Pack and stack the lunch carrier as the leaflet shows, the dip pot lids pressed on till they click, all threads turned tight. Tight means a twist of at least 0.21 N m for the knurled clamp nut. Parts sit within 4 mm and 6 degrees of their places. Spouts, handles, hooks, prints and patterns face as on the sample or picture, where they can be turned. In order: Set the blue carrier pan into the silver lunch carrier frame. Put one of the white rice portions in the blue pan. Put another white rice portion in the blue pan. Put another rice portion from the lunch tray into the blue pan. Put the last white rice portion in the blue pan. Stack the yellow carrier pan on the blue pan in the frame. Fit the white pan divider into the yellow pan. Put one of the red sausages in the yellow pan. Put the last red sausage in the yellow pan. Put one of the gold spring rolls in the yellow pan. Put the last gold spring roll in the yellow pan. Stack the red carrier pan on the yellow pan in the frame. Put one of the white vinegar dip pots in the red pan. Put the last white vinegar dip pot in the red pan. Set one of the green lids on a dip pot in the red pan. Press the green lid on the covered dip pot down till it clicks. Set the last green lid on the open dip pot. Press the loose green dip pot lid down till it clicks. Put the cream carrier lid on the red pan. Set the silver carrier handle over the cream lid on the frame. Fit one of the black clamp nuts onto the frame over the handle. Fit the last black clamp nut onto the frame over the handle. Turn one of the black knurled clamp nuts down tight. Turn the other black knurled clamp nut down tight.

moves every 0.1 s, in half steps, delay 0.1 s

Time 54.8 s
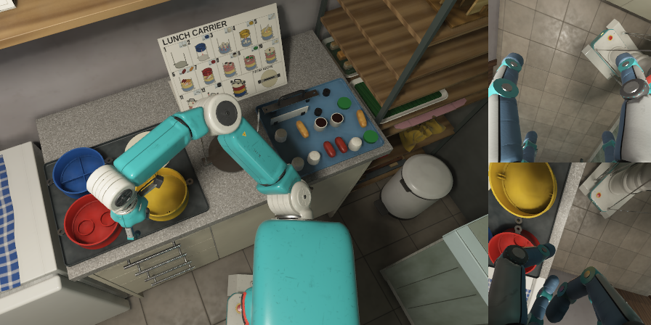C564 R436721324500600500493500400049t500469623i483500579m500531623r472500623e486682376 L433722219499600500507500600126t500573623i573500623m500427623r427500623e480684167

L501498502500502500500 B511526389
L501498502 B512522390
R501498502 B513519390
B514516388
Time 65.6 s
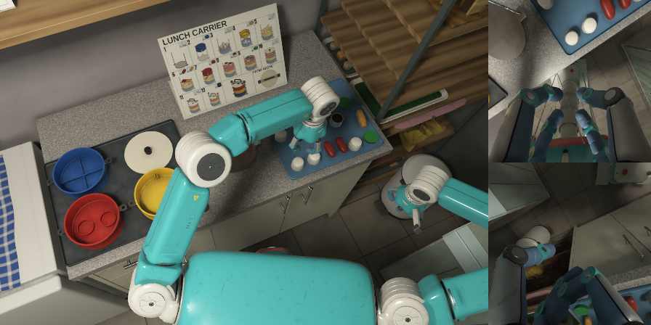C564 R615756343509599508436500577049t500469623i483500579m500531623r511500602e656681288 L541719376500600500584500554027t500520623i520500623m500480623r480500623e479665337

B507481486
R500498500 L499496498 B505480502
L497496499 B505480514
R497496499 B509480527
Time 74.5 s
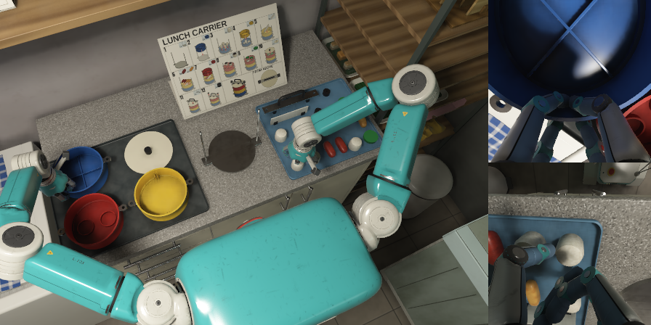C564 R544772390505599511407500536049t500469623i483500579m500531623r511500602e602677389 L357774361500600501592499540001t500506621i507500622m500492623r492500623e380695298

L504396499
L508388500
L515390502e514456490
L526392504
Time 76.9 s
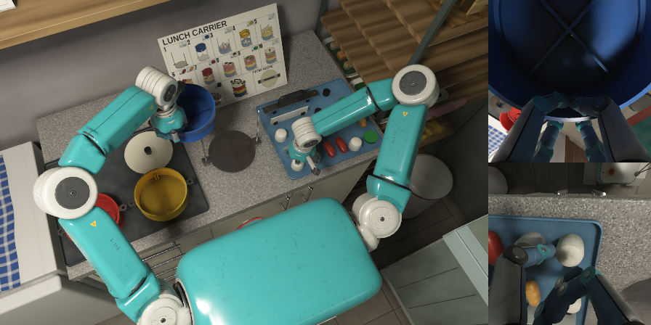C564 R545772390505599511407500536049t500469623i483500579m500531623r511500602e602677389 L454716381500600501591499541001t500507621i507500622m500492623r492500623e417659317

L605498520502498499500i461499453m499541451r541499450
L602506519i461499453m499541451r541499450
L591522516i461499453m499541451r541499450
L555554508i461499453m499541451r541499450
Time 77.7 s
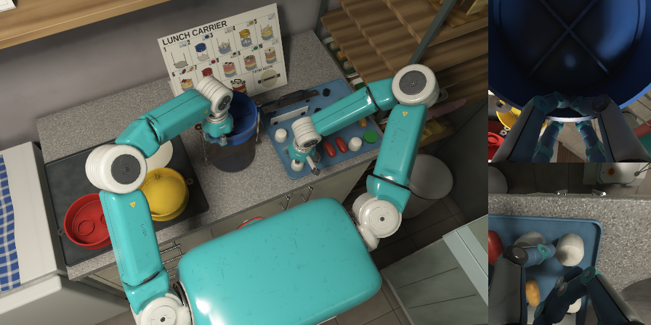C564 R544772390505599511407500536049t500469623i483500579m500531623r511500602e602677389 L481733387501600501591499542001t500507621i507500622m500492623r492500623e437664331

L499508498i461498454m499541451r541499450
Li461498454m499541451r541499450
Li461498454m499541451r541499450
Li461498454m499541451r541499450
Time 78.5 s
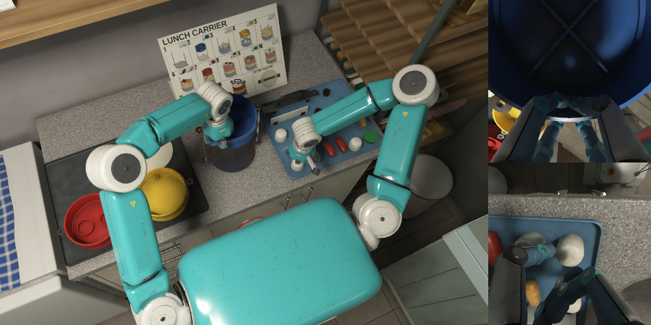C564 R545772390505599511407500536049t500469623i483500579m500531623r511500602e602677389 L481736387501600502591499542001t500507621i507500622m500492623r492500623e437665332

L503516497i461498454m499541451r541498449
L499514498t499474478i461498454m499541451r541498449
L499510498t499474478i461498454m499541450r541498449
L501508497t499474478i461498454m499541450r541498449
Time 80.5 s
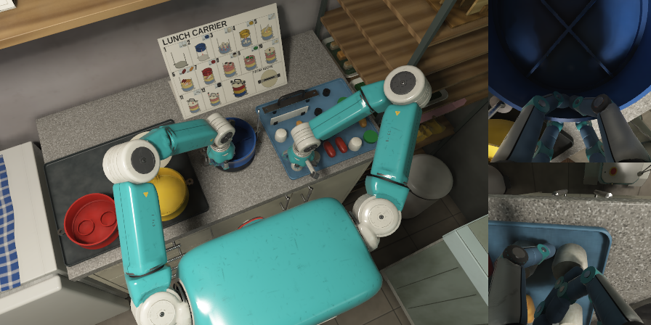C564 R545781391504599511406500535049t500469623i483500579m500531623r511500602e599682393 L482771387500600502591499541001t500506621i507500622m500492623r492500622e439679341

L499518498t499475479i461498454m499541450r541498449
L499512498t499475479i461498454m499541450r541498449
L499510498t499475479i461498454m499541449r541498449
L499504498t499475479i461498454m499541449r541498449
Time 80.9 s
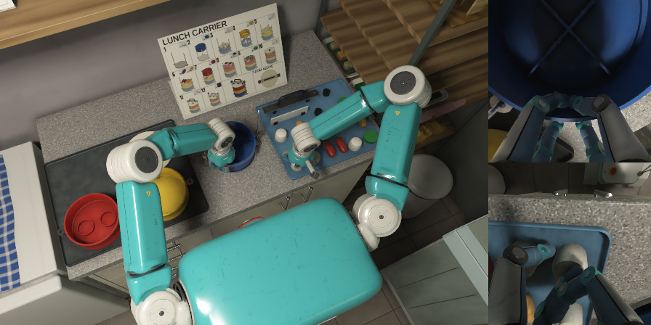C564 R545781391504599511406500535049t500469623i483500579m500531623r511500602e599682393 L482777387500600502591499541001t500507621i507500622m500492622r492500623e440683343

Lt499475479i461498454m499541449r541498448
Lt499475479i461498454m499541449r541498448
Lt499475479i461498454m499541449r541498448
Rt500505500m500497501 Li461498454m499541449r541498448
Rm500498501 Li461498454m499541449r541498448
Rm500498501 Li461498454m499541449r541498448
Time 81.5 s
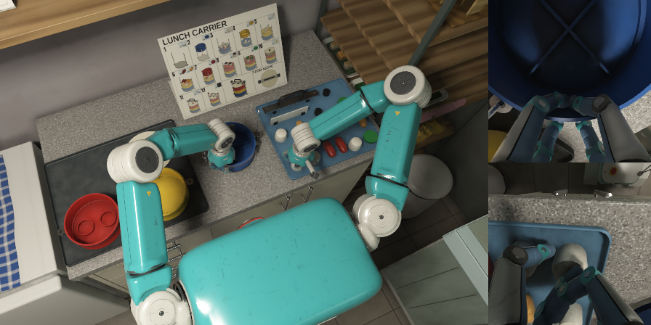C564 R545781391504599511406500535048t500470623i483500579m500531624r511500602e599682393 L482777387500600502591500541001t500507621i507500622m500492622r492500623e440683343

Rm500498501 Lt499475480i461498454m499541449r541498448
Rm500498501 Lt499475480i461498454m499541449r541498448
Rm500498501 Lt499475480i461498454m499541449r541498448
Rm500498501 Lt499475480i461498454m499541449r541498448
Rm500497501 Lt499475480i461498454m499541449r541498448
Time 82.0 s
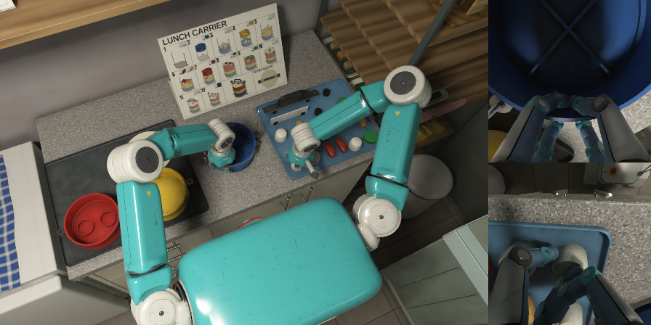C564 R545781391504599511406500535041t500474623i483500579m500528625r511500602e599682393 L482777387500600502591500541001t500507621i507500622m500492622r492500623e440683343

Rm500496500 Lt499475480i461497454m499541449r541498448
Rm500495500 Lt499476480i461497454m499541449r541498448
Rt500501499m500494498 Lt499476480i461497454m499541449r541498448
Rt500502499 Lt499476480i461497454m499541449r541498448
Lt499476480i461497454m499541449r541498448
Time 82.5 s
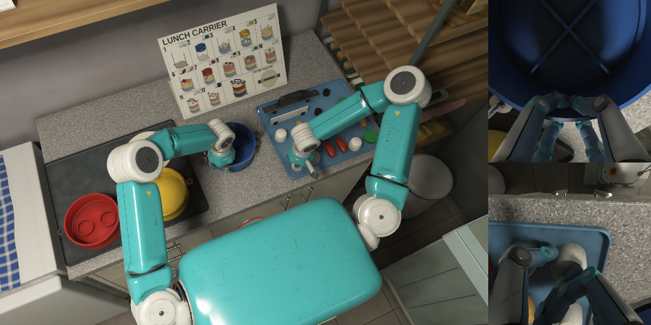C564 R545781391504599511406500535039t500473623i483500579m500525626r511500602e599682393 L482777387500600502591500541001t500507621i507500622m500492622r492500623e440683343

R500494500t500504499 L499500498500500500500t499481486i466498468m499536464r536499463
R500472500t500505498 L499498498t500493496i486499492m499515491r515499491
R499444498t500506498 Lt500501500i501500500m500499500r499500500
R497416499 Lt500502500i502500500m500498500r498500500
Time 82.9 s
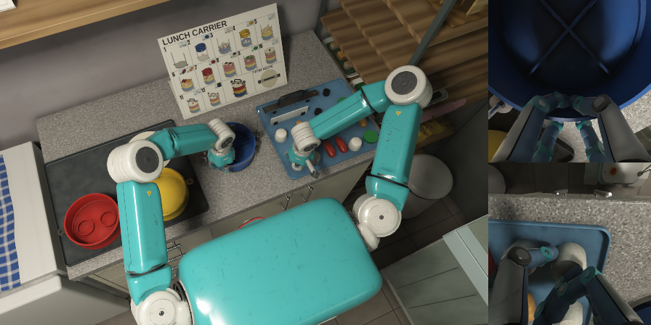C564 R545779391505599511406500535038t500473623i483500579m500525625r511500602e600681392 L482777387499600502591500540002t500507622i507500622m500492623r492500623e440683343

R496398499e530452461 L501498497t500503500i503500500m500497500r497500500
R490390503e523450459 Lt500504500i504500500m500496500r497500500
R483390505e517458466 L501494497t500511501i512500500m500490500r490500500
R474392510e504466474 L501476497t500512501i513500500m500490500r490500500
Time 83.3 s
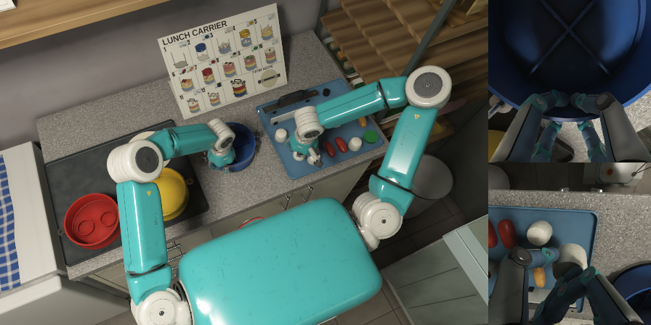C564 R544758391504599512406500535038t500475622i483500579m500526626r511500602e606671384 L482777387500600502591500541009t500511622i511500623m500488623r488500623e440683343

R465396515e490468480 L502450499t500508500i509500500m500493500r493500500
R452406521e468470491 L502422499t500502500i503500500m500497500
R437416528e448472500 L499400498
R423438536e429480507 L496394495
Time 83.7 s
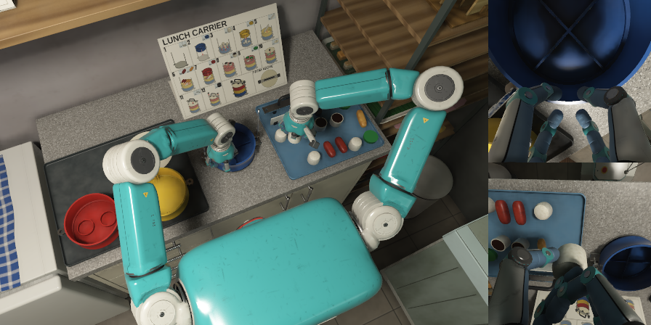C564 R536736395505599511406500535038t500475622i483500579m500526626r511500602e604664379 L482767387500600502591500541028t500521623i521500623m500479623r480500623e439678341

R412460542e414490514 L490398488
R405480544e405500519 L468418470
R401492545e401510518 L443440453
R400498543503500501500 L427466439499500498500
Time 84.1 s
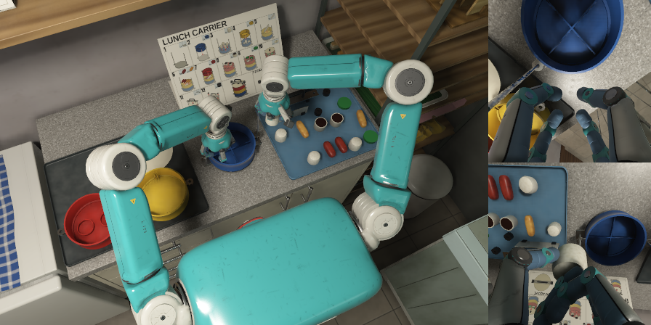C564 R517727404505599511406501535038t500475622i483500579m500526626r511500602e585662382 L478746384499600502591500540028t500521623i521500622m500479623r480500623e434667332

R405506544 L419488433
R420534538 L419496433e428482436
R440566529 L420498433498500501500e434486435
R467588516 L420500433e432494431
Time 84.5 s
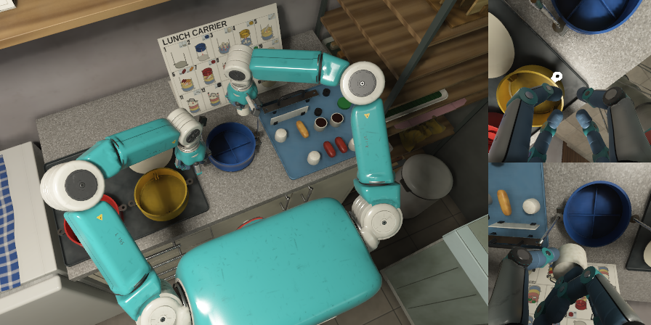C564 R497730413505599511406501535038t500475622i483500579m500526626r511500602e564668386 L461742370500600503591499540028t500521623i521500622m500479623r480500623e417661319

R489600505 L420502431e431502427
R499606498 L420510433e433510426
R501602497 L424520436499500498500e438518427
R501582497 L427536439
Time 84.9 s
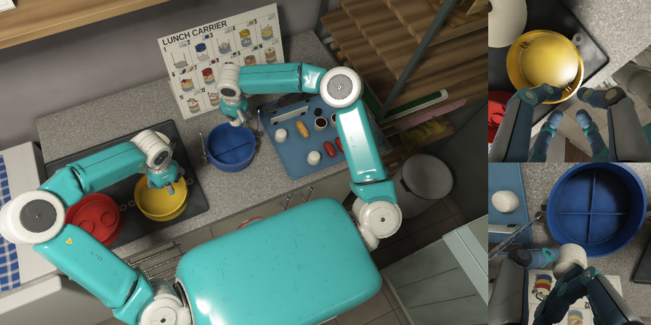C564 R492752415504599511406500535038t500475622i483500579m500526626r511500602e558678390 L443744356500600502592499540028t500521623i521500622m500479623r480500623e402661303

R501556497 L435550445
R502532499 L451570457
R502514499 L467582468e466548500
L483568484e477542513
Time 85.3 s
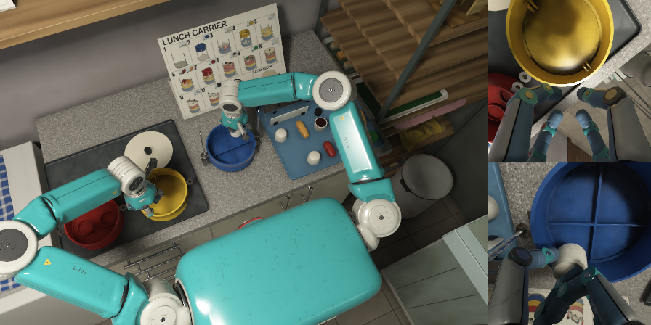C564 R492767415504599511406500535038t500475622i483500579m500526626r511500602e556685393 L429756344501600502592498540028t500521623i521500622m500479623r480500623e391668291

L494546494
L501526497
L502510499
R501496497
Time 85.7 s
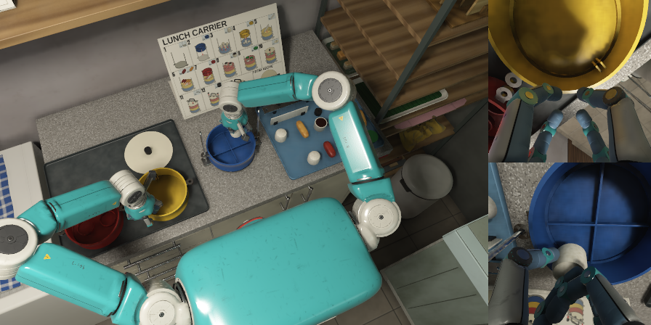C564 R492767415504599511406500535038t500475622i483500579m500526626r511500602e556685393 L427767342501600502591499540028t500521623i521500622m500479623r480500623e388675294

L499498498
hold
hold
R499516496e491504499
R496534493
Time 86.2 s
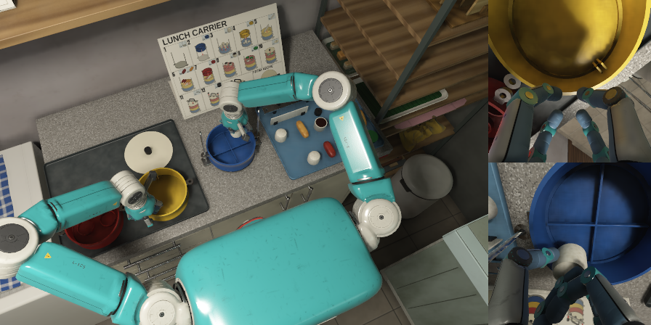C564 R492767415504599511406500535038t500475622i483500579m500526626r511500602e556685393 L427768342501600502591499540028t500521623i521500622m500479623r480500623e388675295

R496540495
R499538498
R501530497
R501520497
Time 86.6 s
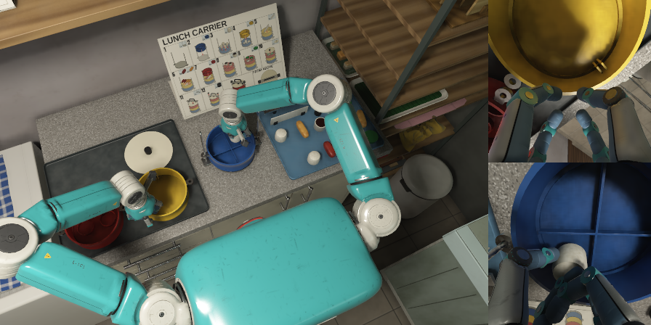C564 R492776414504599511406500535038t500475622i483500579m500526626r511500602e553689394 L427768342501600502591499540028t500521623i521500622m500479623r480500623e388675295

R501508497
hold
R501498497
hold
Rt500496500m500504500
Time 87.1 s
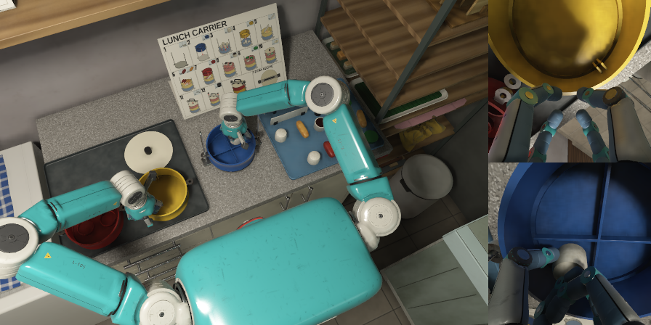C564 R492779414504599511406500535038t500475622i483500579m500526626r511500602e553691394 L427768342501600502591499540028t500521623i521500622m500479623r480500623e388675295

Rt500495500m500503500
Rt500495500
Rt500497500m500502499
Rm500502500
Rt500499501m500502500
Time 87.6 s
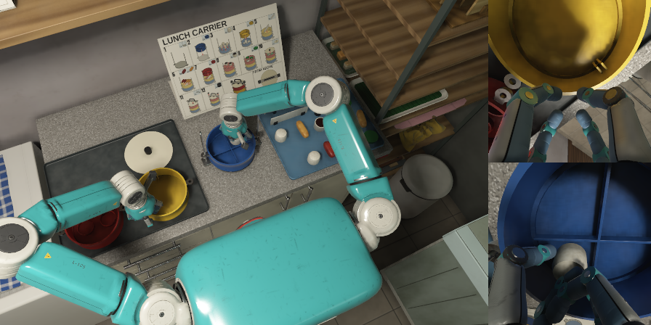C564 R492779414504599511406500535046t500470622i483500579m500529625r511500602e553691394 L427768342501600502591499540028t500521623i521500622m500479623r480500623e388675295

Rm500502500
Rm500502500
Rm500502499
Rm500502500
Rm500502500
Rm500501500
hold
R499494498
R499474498
R502446499m500500499
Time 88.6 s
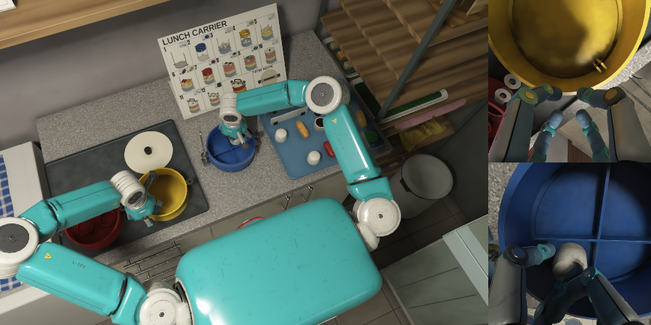C564 R492778414504599511406500535051t500469623i483500579m500533625r511500602e553691394 L427768342501600502591499540028t500521623i521500622m500479623r480500623e388675295

R502418499e513454488
R501400497e514446483
R499392498m500499499e516450483
R502390499e515452481
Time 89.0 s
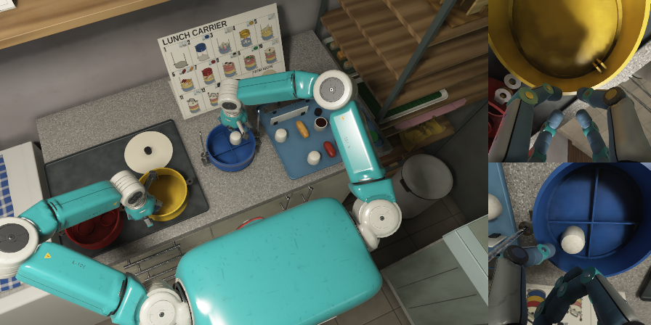C564 R492760414504599512406500535050t500469623i483500579m500533624r511500602e556682392 L427768342501600502591499540028t500521623i521500622m500479623r480500623e388675295

R505392496
R511394495
R538410488496500501500
R567432481494500502500
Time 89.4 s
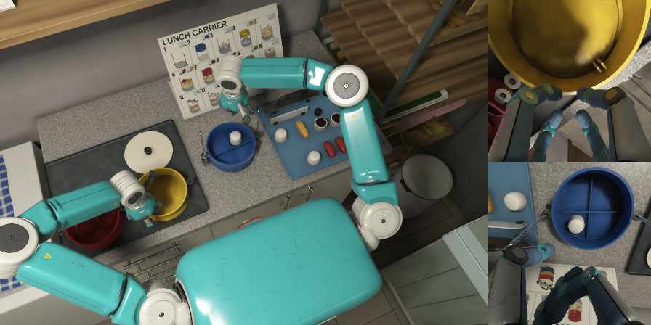C564 R494737414504599511406500535049t500469623i483500579m500531623r511500602e560672388 L426768342501600502591499540028t500521623i521500622m500479623r480500623e388675295

R589464477492500502500e592470494
R601488473490500503500e603480493
R604496472490500503500e606492492
R604498472490500503500e607500488
